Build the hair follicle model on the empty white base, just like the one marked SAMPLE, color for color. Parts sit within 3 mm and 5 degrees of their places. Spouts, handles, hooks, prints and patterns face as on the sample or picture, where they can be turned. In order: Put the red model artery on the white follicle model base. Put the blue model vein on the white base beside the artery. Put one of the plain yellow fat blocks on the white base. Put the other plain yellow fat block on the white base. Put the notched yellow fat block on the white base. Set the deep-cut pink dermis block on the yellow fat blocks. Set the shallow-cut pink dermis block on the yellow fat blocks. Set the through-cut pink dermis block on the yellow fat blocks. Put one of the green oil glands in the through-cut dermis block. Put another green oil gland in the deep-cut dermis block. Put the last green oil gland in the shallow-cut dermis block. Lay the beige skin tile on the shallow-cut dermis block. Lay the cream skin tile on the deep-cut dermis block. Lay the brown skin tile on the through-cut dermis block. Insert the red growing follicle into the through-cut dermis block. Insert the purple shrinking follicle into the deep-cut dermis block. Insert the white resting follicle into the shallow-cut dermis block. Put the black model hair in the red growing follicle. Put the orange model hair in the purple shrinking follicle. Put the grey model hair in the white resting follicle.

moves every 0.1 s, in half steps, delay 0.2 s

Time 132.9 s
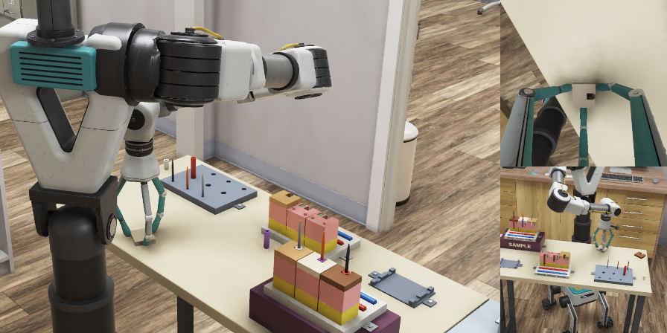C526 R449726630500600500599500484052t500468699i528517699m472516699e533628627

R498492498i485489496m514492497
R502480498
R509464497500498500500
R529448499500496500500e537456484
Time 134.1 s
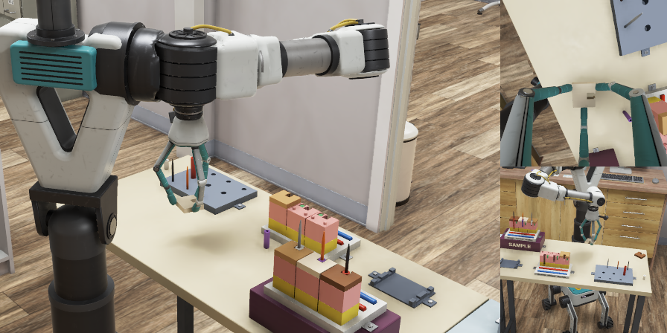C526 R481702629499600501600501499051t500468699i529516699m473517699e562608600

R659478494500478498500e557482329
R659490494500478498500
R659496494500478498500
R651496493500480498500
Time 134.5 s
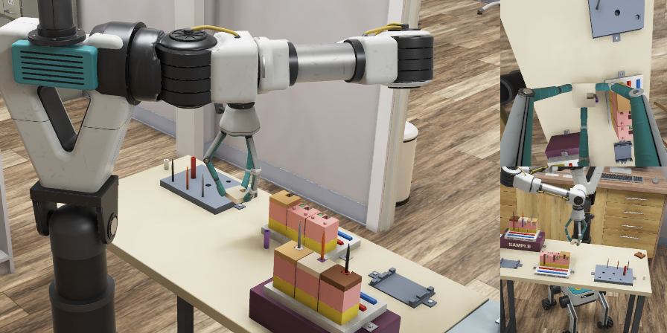C526 R508697628500600500599500512051t500468699i529516699m473516699e573604572

R637496495500482498500
R609500494500486500500
R578508497498490500500i484490496m512491497
R547516498500492498500
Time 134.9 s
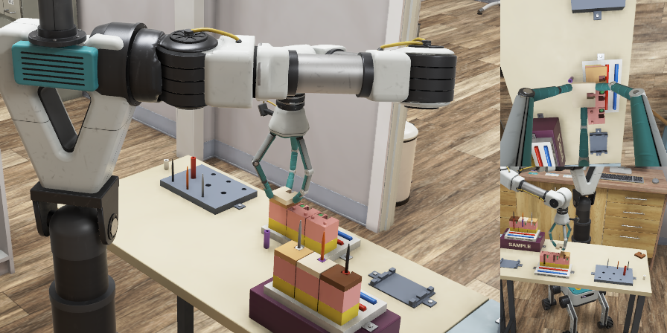C526 R532697627499600500598500522051t500468699i529516699m473516699e576604553

R522522500
R506518499
R498512498500500498500
hold
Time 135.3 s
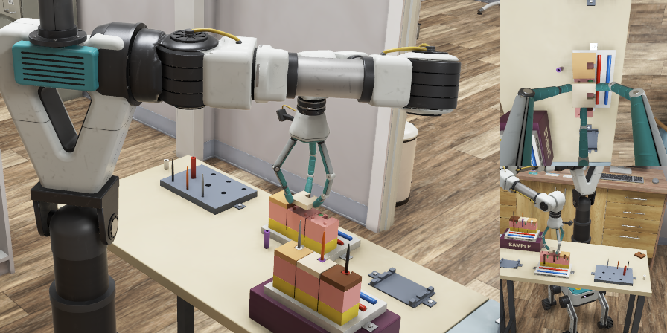C526 R539700627500600500597500525051t500468699i528516699m472516699e575605550

hold
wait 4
R494500501i485488496m513493497
R491504503500500502500
R491506503
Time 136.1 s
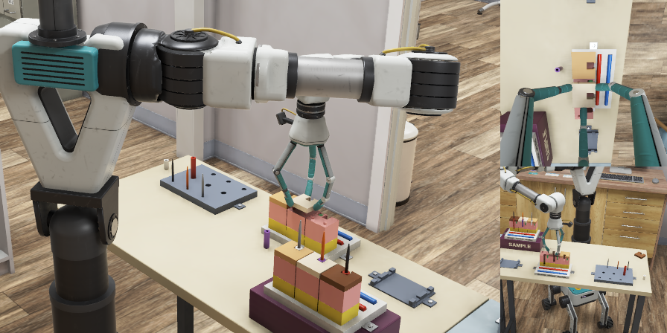C526 R539701627500600500597500525051t500468699i528516699m472516699e575605550

R493506503
R496506499502502500500
R496508499
R496512497
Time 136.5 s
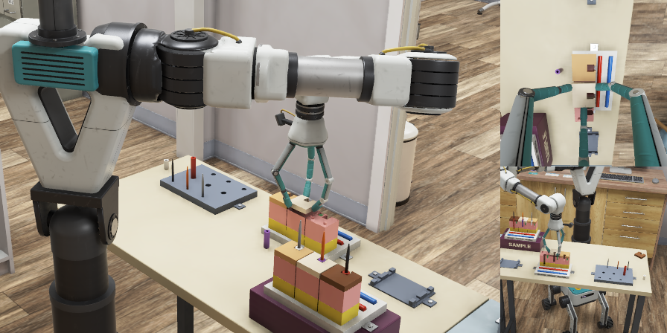C526 R538703628499600500597501525051t500468699i529516699m473516699e576605551

R496514497500500500500
R496514497
R496512497m512491497
hold
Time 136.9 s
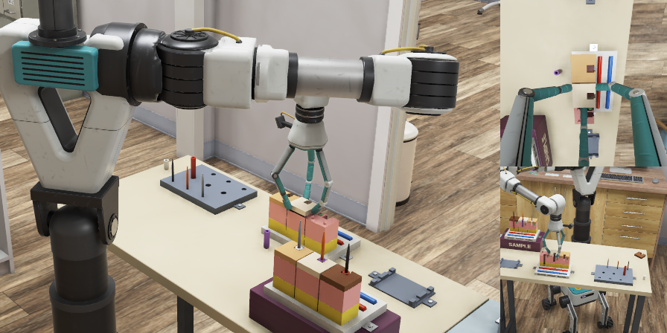C526 R538704628499600501597500524051t500468699i529516699m473517699e576606551

R496506497
hold
hold
hold
R496502497
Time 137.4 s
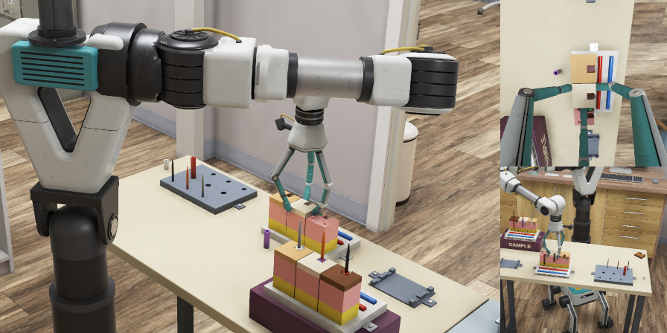C526 R538705628500600501597500524051t500468699i529516699m473516699e575606552

R496500497t500509498i488492497m508493498
R496498497t500503499i496497499m503498499
Rt500499500i501500500m500501500
R496498497t500498500i501500500m499500500
Rt500498500i501500500m499500500
Rt500498500i501500500m498501500
Rt500496500i504502500m496502500
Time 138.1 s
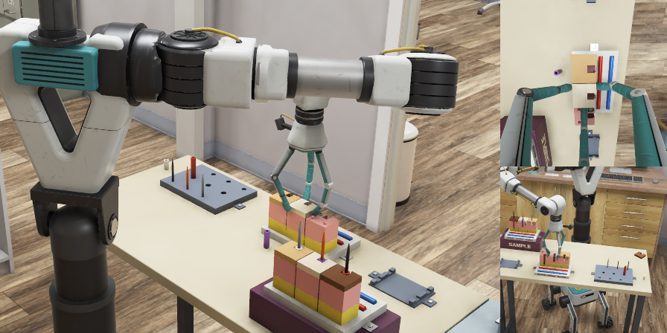C526 R537705628499600501597501524056t500466699i531518699m471518699e575606552

Rt500496500m495502500
Rt500496501m495502501
R498492498
R498482498
R490470500
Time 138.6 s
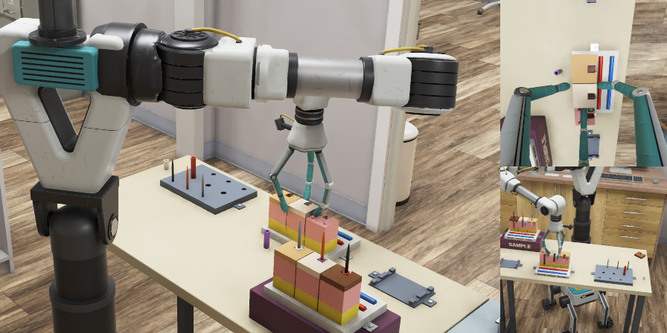C526 R537705628499600501597501524065t500461699i534519699m467520699e575606552

R477456506500498500500m500499500
R451456516500496500500
R422468528500492500500e498490562
R392482539500490500500m501500500e494486596
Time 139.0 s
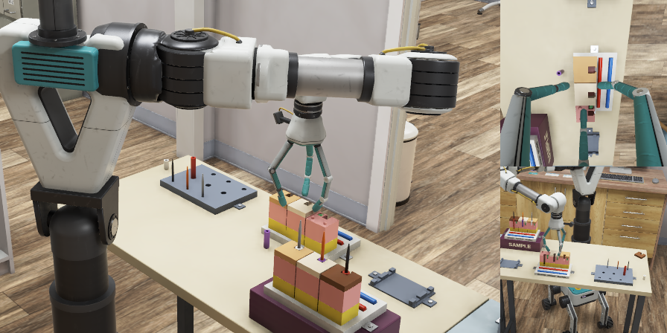C526 R535699629499600501597501525067t500461699i534519699m465520700e576605553

R368492549500488500500e483488627
R353496554500488500500
R345498555500488500500
R343498555500486500500
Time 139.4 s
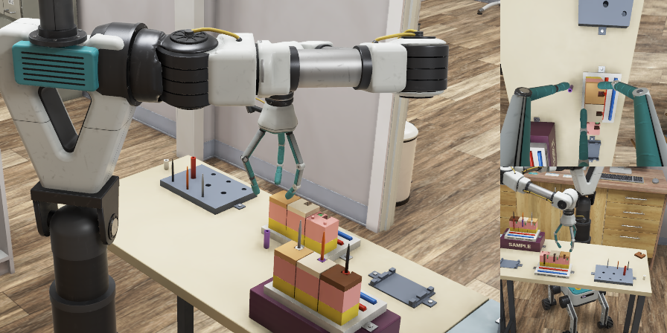C526 R519697635499600501595500530066t500461699i534519699m466520700e574603566

R343498555500486500500e433502655
R343498555500486500500t500498500i501501500m499501500e422498651
R343498555500486500500
R343498555502486500500
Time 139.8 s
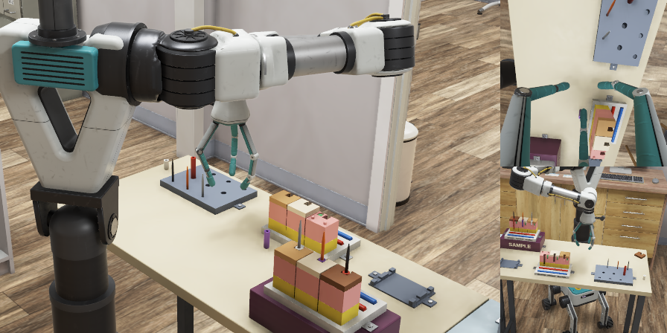C526 R490698646500600500592500539067t500460699i535520699m466520700e562603600

R343496555502486500500
R345496555502486500500
R345498555500486502500
R345500555500488502500
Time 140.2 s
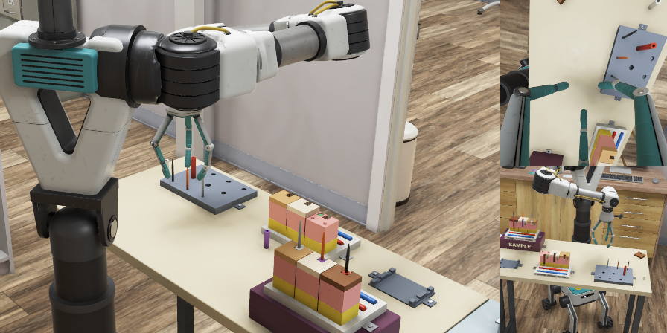C526 R465697655500600500589500546069t500459699i535520699m465521700e544604623

R343506555502488502500e366512583
R343520555502486500500
R343538555502486500500
R353562552502486500500
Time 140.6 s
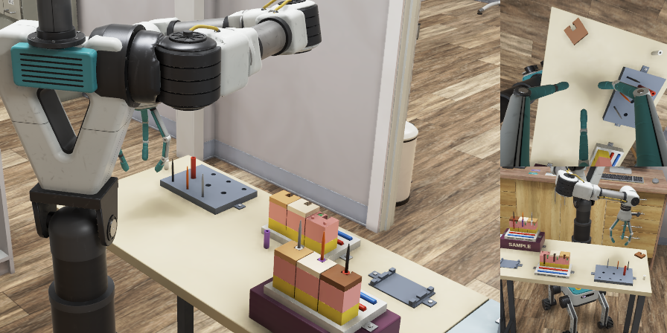C526 R442698664500600499586500551069t500459699i535520699m465521700e527606635

R368582547502488500500
R394592537
R425590526502494500500
R453574514
